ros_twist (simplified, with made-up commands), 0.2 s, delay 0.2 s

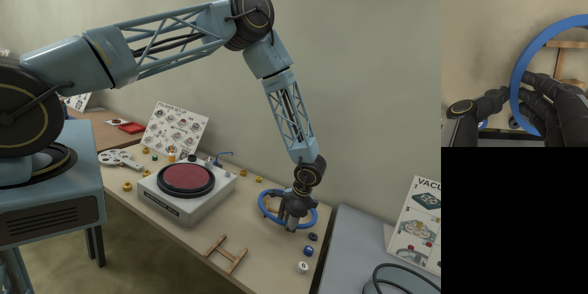R 783 -82 58, 16 14 -98, 71 67 22, 8, tips 0 -18 174, 30 18 178, 0 13 178, -30 18 178. Base. Camera 162 -456 630, 52 75 -41, 85 -51 13

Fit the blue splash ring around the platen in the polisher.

twist: {linear: {x: -0.002, y: 0.004, z: 0.041}, angular: {x: 0.00, y: 0.00, z: 0.00}}
gripper: {position: 0.000}
thumb: {thumb_x: 0.000, thumb_y: 0.000, thumb_z: 0.000}
index: {index_x: 0.000, index_y: 0.000, index_z: 0.000}
middle: {middle_x: 0.000, middle_y: 0.000, middle_z: 0.000}
ring: {ring_x: 0.000, ring_y: 0.000, ring_z: 0.000}
cmd_vel: {linear: {x: 0.000, y: 0.000}, angular: {z: 0.00}}
